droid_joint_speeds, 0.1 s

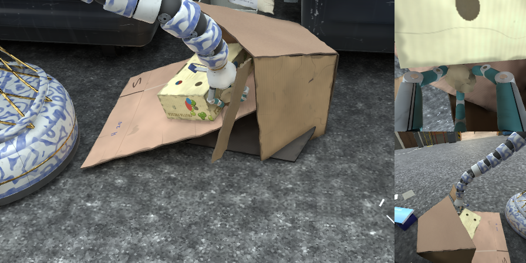R joints -24 12 11 7 43 -17 -41, 788 -65 223, 27 31 -91, 80 45 39, 53, tips 0 -35 146, 29 17 146, -30 18 145. Torso joints 307. Camera 655 -1267 1034, 2 79 -62, 100 -5 -3

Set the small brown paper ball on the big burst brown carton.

[0.12, 0.07, -0.08, -0.11, -0.01, 0.07, -0.24, 0.73, 0.000, 0.000, 0.000, 0.000, 0.000, 0.000, 0.000, 0.000, 0.000, 0.000]
